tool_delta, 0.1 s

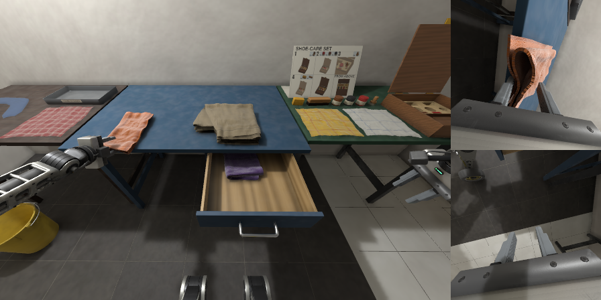R 512 383 217, 0 100 9, 0 -9 100, 40. L -472 431 460, 0 47 88, 0 -88 47, 46. Base. Head 0 45. Camera 1245, 0 71 71, 100 0 0

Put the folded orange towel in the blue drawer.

R500500500 L500507499500500500500 B500500500 E500500
